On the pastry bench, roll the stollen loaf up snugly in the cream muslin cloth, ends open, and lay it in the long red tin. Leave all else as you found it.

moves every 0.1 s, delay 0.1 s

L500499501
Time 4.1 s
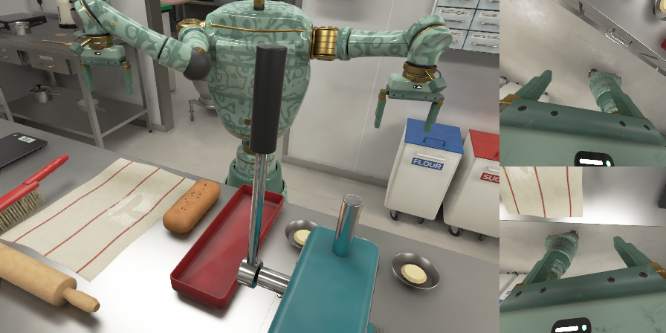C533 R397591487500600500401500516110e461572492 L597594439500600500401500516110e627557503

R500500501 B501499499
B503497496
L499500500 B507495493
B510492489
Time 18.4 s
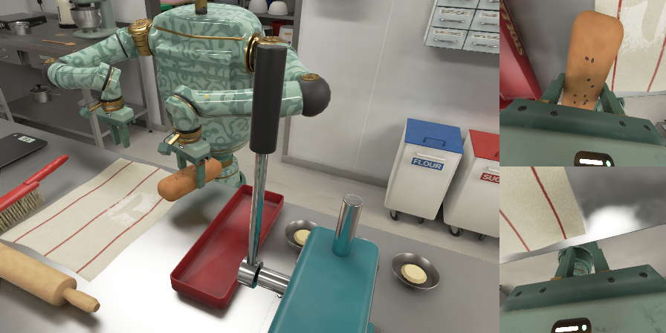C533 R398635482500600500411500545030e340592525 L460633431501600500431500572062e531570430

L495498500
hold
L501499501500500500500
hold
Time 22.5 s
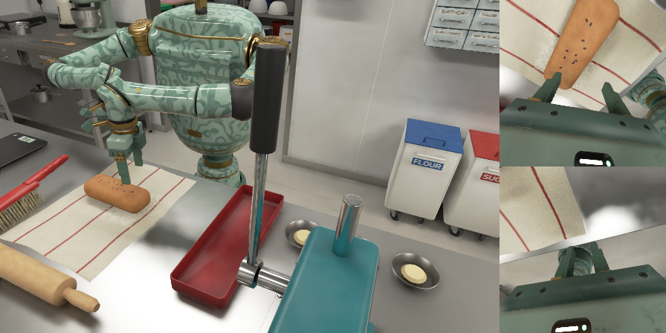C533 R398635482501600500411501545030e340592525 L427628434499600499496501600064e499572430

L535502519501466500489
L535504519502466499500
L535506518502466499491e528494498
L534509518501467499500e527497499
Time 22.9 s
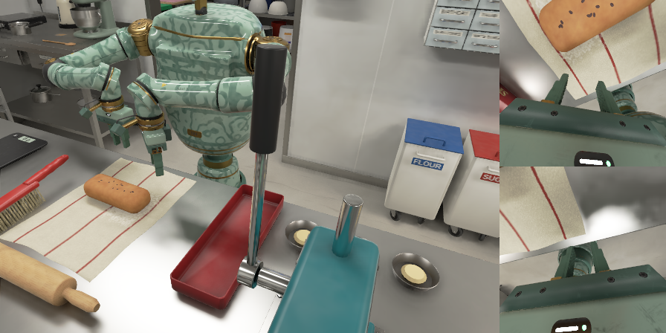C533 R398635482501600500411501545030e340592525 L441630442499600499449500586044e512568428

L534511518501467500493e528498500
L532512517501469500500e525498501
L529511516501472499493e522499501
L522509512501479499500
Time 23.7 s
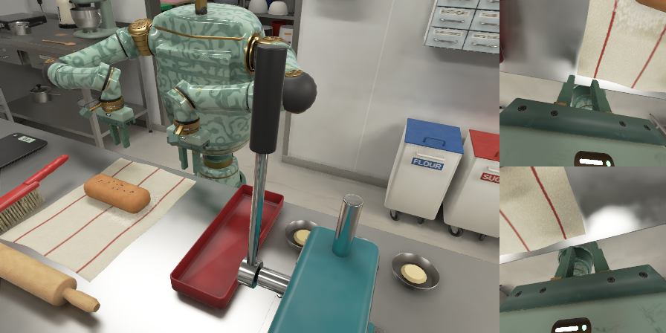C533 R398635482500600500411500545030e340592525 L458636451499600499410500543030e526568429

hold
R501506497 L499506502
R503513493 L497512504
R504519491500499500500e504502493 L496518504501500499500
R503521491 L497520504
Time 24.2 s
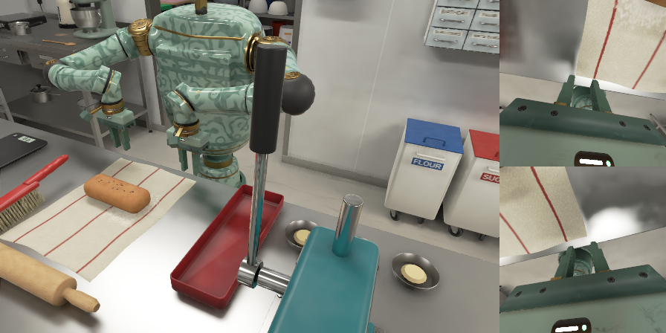C533 R399639480500600500410500545030e342593523 L457640452500600500410500544030e523571428

R502519494 L498518503
R501514497 L499512502
R501507500 L500506501
hold
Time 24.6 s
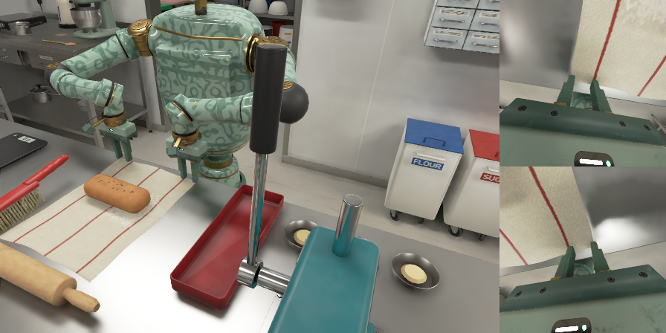C533 R399646477500600500410500544030e343595523 L457647452501600500410500544030e522575428

L500500500500501500500
R500500500
L500500501500500500500
hold
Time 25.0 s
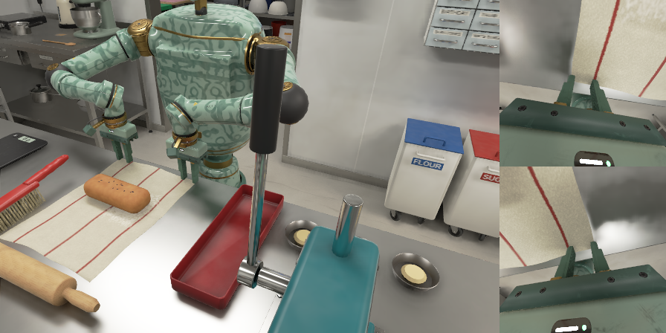C533 R399647477500600500410500544030e343595523 L456647452500600500410500544030e522575428

hold
L501501500
R500501500500500501500
R500502500 L500502500
R500503500
L500502500500500499500
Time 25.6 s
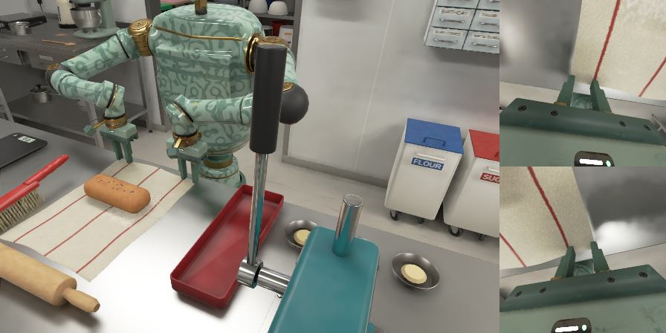C533 R399647477500600500410500544030e343595522 L457647452500600500410500544030e522575429

L500503500
R500503500501500500493 L500503500500500500493
R501503500 L500503501
R502503500500500499494 L499502501501500500490
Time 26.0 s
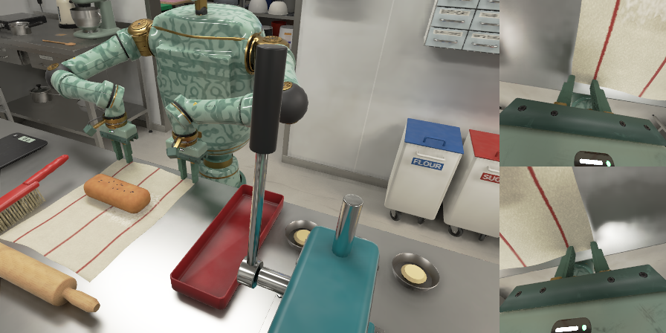C533 R399647477500600500410500544024e343595522 L456647453500600500410500544024e522575428

R502503499 L498503501501500501494
R503502499500500499491 L497503502501500501490
R505503499 L496502502
R505503498500500499495 L495502502500500500495
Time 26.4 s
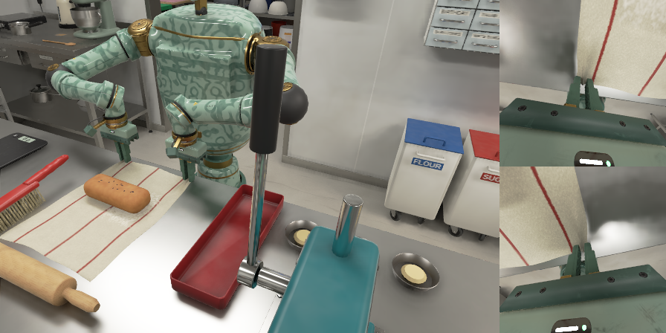C533 R401647477501600499410501544009e343596522 L455647453499600501410499544011e521575428

R505503498 L495503503500500500495
R505503498 L495502503
hold
hold
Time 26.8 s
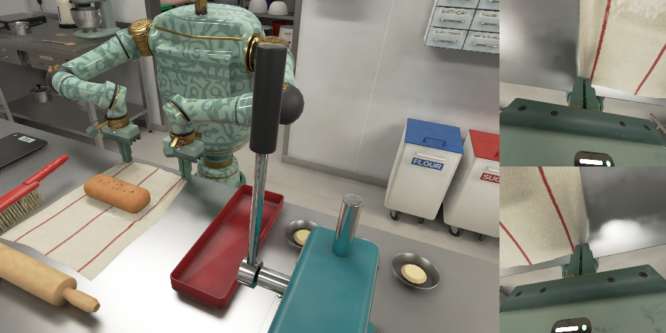C533 R402647476501600499410502544002e344596520 L453647454499600501410499544002e519575428

hold
hold
R502493503 L501493502
R504483506501500500500 L502483505
R505470509 L503470507
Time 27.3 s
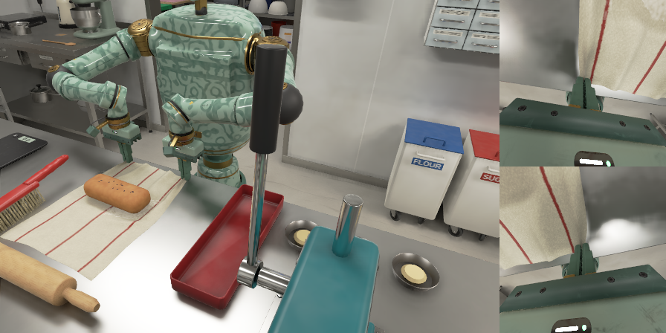C533 R403645476502600499410502544002e344594520 L454645454499600501410499544002e519573428

R506462512501500501500 L504462508
R504458507 L501458502500499499500
R500460498502500500500e501478490 L496461493
R491472481503499499500e503482491 L488472478502500498500
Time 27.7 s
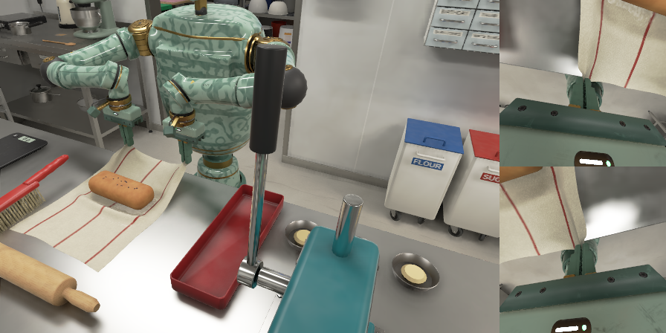C533 R405629479501600500410501544002e343585516 L454629456499600500410499544002e520560429

R484484466504499499500e504485490 L482484466503500498500
R481492459504500498500 L480492459504500498500
R481496459504500498500 L480496459504500498500
R482502461505500498500 L481502461505500497500
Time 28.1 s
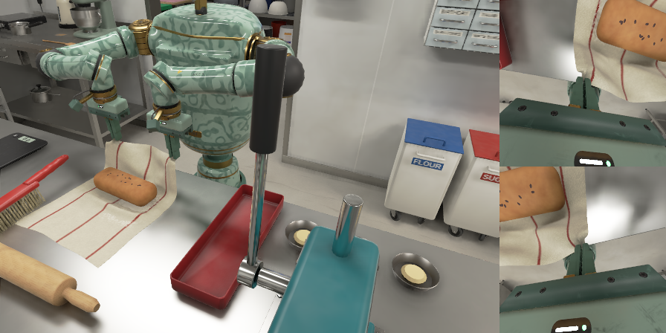C533 R398622465503600506410500544002e346579511 L447622442502600506410499544002e516559429

R483508464506500497500 L482508464506500497500
R485514468506500496500 L485514468506500497500
R488518474506500497500 L488517475505500497500
R493519485504500499500 L492517485503500498500
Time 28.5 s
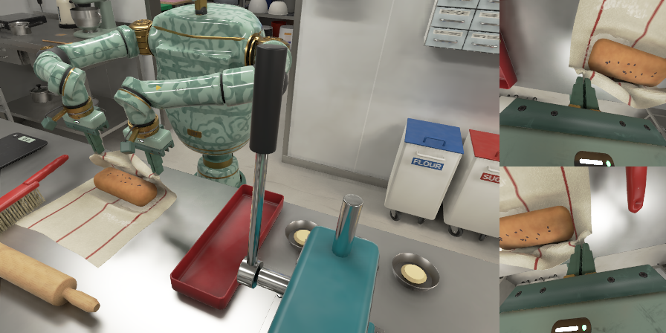C533 R391626451508598516410500543002e352578504 L440626427507598516410499544002e506564429

R496516492 L496516492
R498510497500500500500e503509499 L499511497
hold
hold
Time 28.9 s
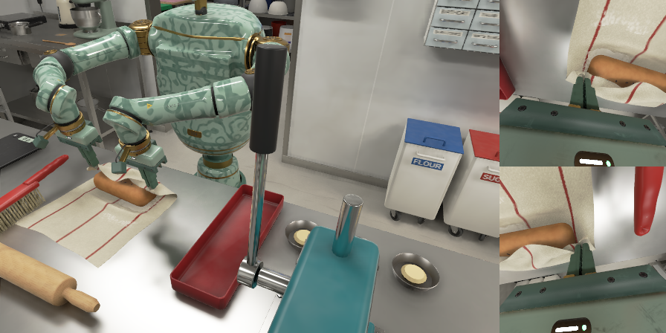C533 R389631448509598519410500543002e354580503 L438632424508598518410500544002e503567429

hold
R500500501500500500528 L501499501500500500528
hold
L500500500
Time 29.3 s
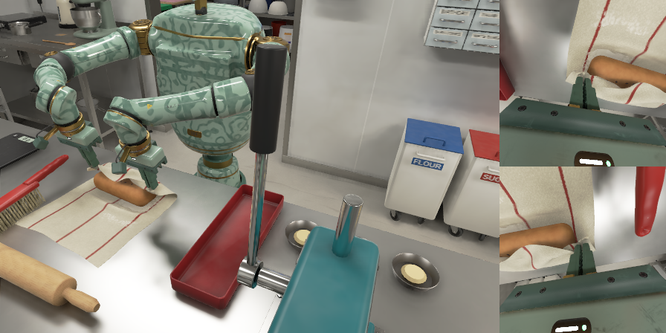C533 R389631448509598519410500543029e354580503 L438632424508598518410500544030e503567429

hold
R500499499499500500500 L500499500
R498495495497500501500 L498495496498500501500
R495491489496500502500 L495491490496500502500
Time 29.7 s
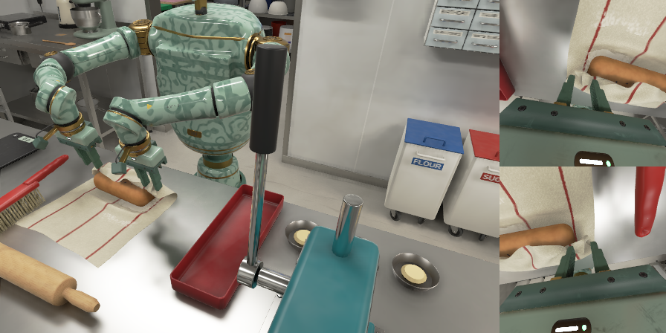C533 R389631447508598517410500543030e353580503 L438631423508598517410500544030e503567429

R490488479492500504500e502486496 L490488480493500504500
R485489470489500506500e503485496 L487488471489500505500
R479496462485501507500 L484494463486500507500
R476504458483501508500 L481502457483500508500
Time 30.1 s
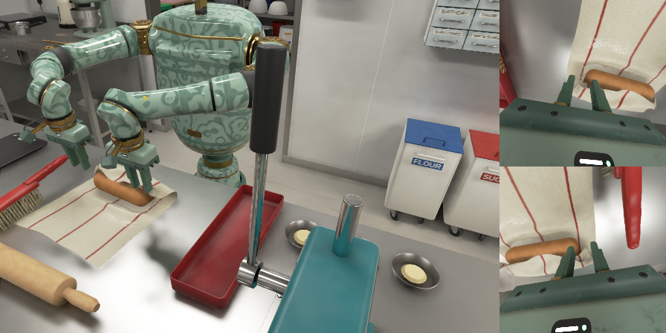C533 R383627435501600502410500544030e355575501 L433627412501600503410500544030e501566430

R476509456483500508500e507501494 L480508455482501508500
R475510455483500508500e508503493 L481509454482501509500
R475510454482500508500e509504493 L481509454482500509500
R475511456482500509500e510508494 L481509455482500509500
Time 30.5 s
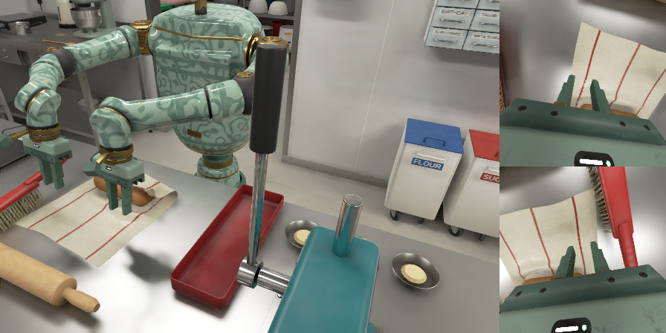C533 R372631416489597478410500544030e359576498 L425631392490597479410500544030e497571430

R477509460483500508500e510508494 L483507460483501508500
R481507466485500507500e509506494 L486506467485501507500
R487505475489500505500e508505495 L490504475489500506500
R491503483492500503500 L493503484493500504500
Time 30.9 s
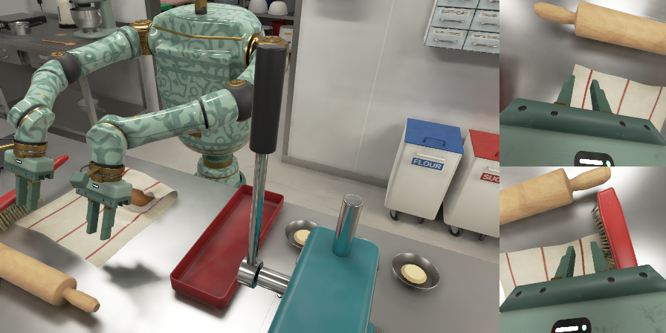C533 R364633401480589460410500544030e364579495 L419634378481590460410500544030e493576432

R495501492 L496501492496500502500
R498500498 L499500498498500501500
hold
hold
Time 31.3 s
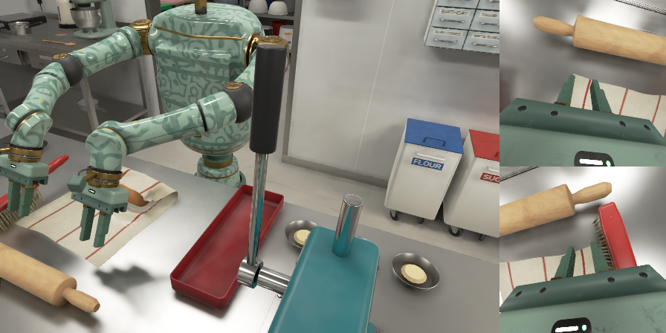C533 R362634399479588457410500544030e364580494 L418634375479588457410500544030e493576432

hold
hold
hold
R500507501502500500500 L499506500502500499500
R499514502504500498500 L498514499504500498500
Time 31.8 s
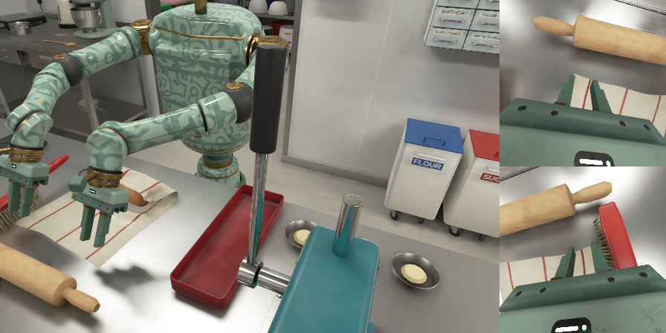C533 R362634399479588457410500544030e365580494 L418635375479588457410500544030e492577433

R499521502506500497500 L497520499505500497500
R498523502506500497500 L497521499505500497500
R500520502504500499500 L498519500
R500514502 L500513500501500500500
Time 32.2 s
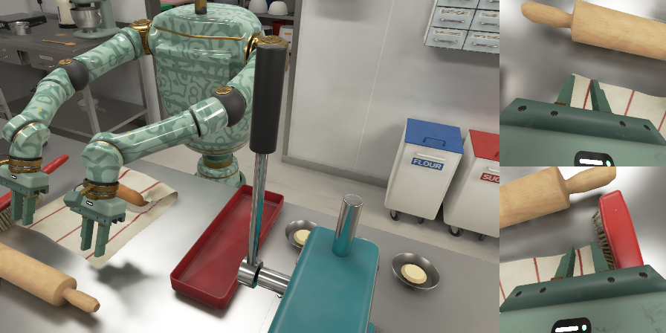C533 R361643399483592464410500544030e371584491 L417644375483592464410500544030e484582436

R500507501 L500507500
hold
R500507501501501499500
hold
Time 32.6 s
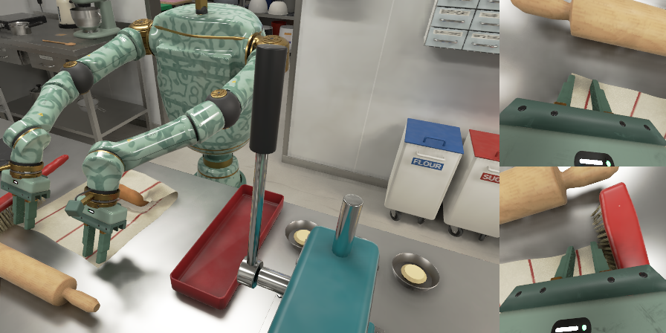C533 R361644399482592464410500544030e372584491 L417646375482592465410500544030e483583437

hold
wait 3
L499499499
hold
hold
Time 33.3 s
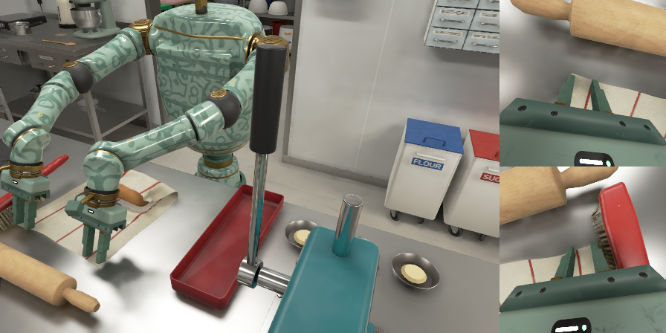C533 R361644399482592464410500544030e372584491 L416646375482592465410500544030e483583437

hold
R500506502 L500501500
R500505502501500500500 L500503499500500499500
R500504501 L500504499
R500503501 L499504500
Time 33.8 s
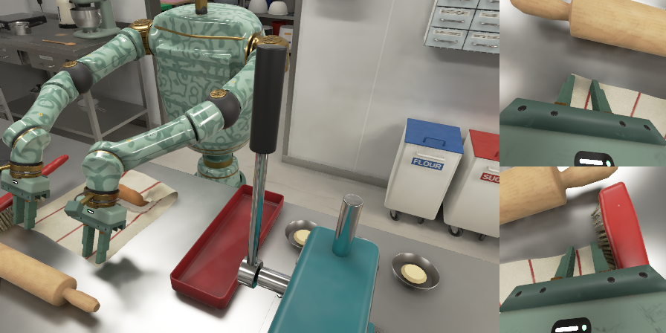C533 R361644399482592465410499544030e372584491 L416647375483592465410500544030e482583438

hold
hold
R501504500500500500493 L499504501501500500493
R502504500500500499500 L499504501501500501500
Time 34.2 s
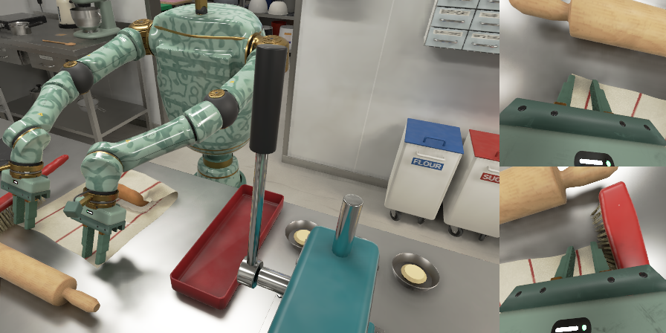C533 R362644400482592465410500544026e372584491 L416647375483592465410500544026e481583438

R502503500500500498491 L498504502501500501490
R503503499 L497504501501500501494
R503504498500500499492 L497504501501499501492
R505504498 L496504502501500501491
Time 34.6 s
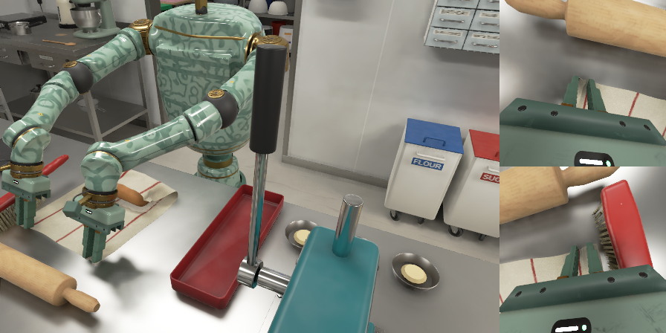C533 R363644399484592464410501544008e373584490 L415647375482592465410498544007e481583438

R504503498500500500495 L496504502500500500495
R505503498 L494504503
R504503498 L495504503
hold
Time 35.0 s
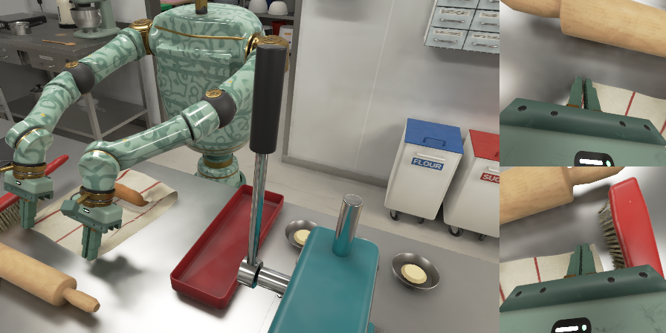C533 R365644398483592464410501544002e374584490 L413647376481592465410498544002e479584439

hold
hold
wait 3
R502493502 L501494501
R503481504 L502482503
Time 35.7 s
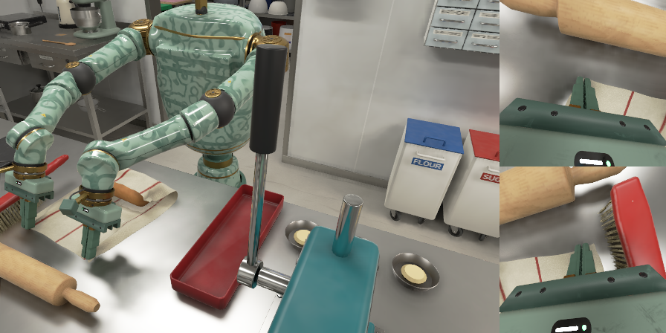C533 R365644398484592464410501544002e373584490 L413647377481592465410498544002e480583438

R504464507501500500500 L504465506501500499500
R507453511 L506453510
R510449517 L509449516500500499500
R512450523500500501500 L512451522e528470488
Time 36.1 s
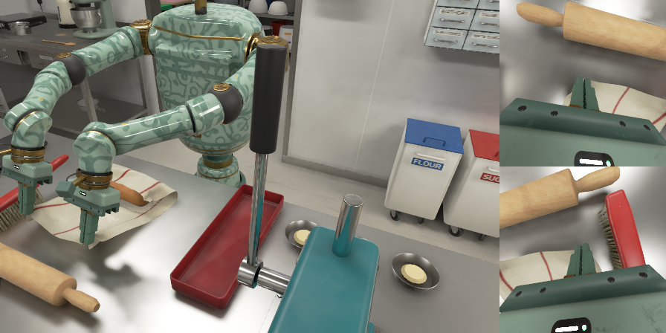C533 R367629402483592464410501544002e364573494 L415631379482592465410499544002e489574433

R515454530499500501500 L516456529499500500500e533470489
R517459535499500501500 L519462535499500500500e534473492
R520466540499500501500 L522468541499500500500
R522472544498500501500e478484523 L523474544498500501500
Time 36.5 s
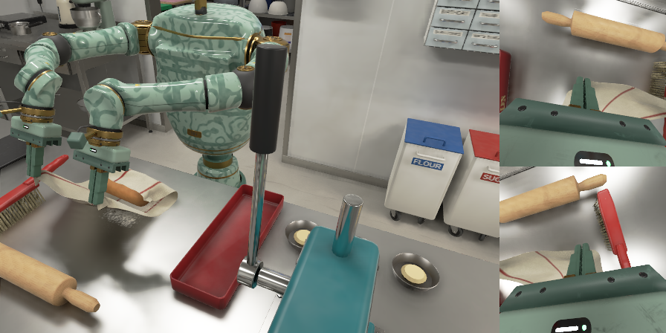C533 R374610414482591462410500544002e353562503 L421613392481591462410500544002e503562430

R523480547498500501500e480490522 L525482546498500501500
R524487548498500502500 L526489549498500501500
R524495549497500502500 L526497550498499501500
R524502550496501502500 L525504550497499501500
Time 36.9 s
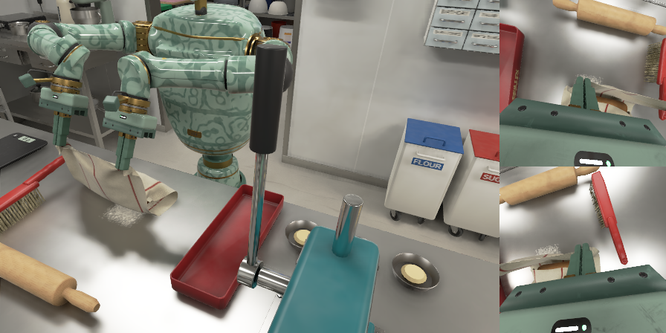C533 R384603434480588458410500544002e346558512 L431606411479588458410499544002e516556429

R523511549497501502500 L524513548497500501500
R522520546497500502500 L523521546497500501500
R520529542497500502500 L521530542497500501500
R518535537497500502500 L518536537498500501500
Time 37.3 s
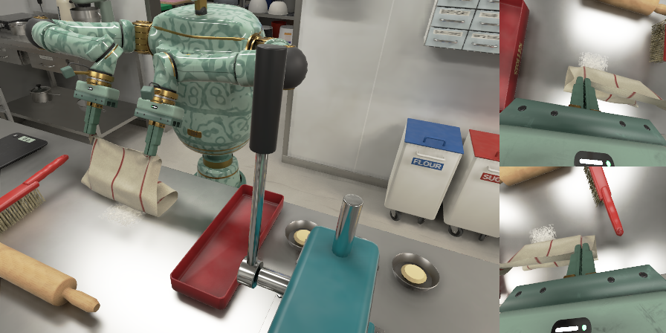C533 R394610454477585452410500544002e343559515 L441612431477585452410500544002e519555429

R514538529498500501500e505508492 L514539529498500501500
R510537520498500501500e507502490 L510538520
R505535511e507499490 L506535510
R502531503e505506492 L502531503
